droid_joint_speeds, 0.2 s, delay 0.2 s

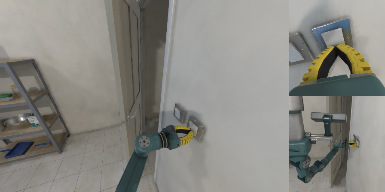R joints -51 5 65 33 -79 -51 73, 526 343 1223, 100 1 0, 1 -100 -1, 0. Torso joints 349. Base. Camera 225 88 1577, 25 86 -45, 96 -28 0

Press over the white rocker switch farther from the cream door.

[-0.30, 0.08, 0.00, 0.01, -0.06, -0.30, -0.02, 1.00, 0.000, 0.000, 0.000, 0.00]
